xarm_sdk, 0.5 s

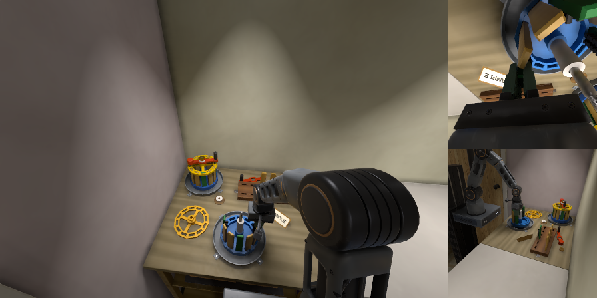R 399 82 139, 1 0 -100, 0 100 0, 8. Base. Camera 27 177 769, 80 10 -59, 12 -99 0
arm.set_servo_cartesian([398.8, 82.1, 139.0, -179.9, 0.7, -179.8])
arm.set_gripper_position(72)
base.move(0.0, 0.0, 0.0)

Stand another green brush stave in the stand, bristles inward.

arm.set_servo_cartesian([398.5, 82.2, 136.7, -179.9, 0.7, -179.8])
arm.set_gripper_position(0)
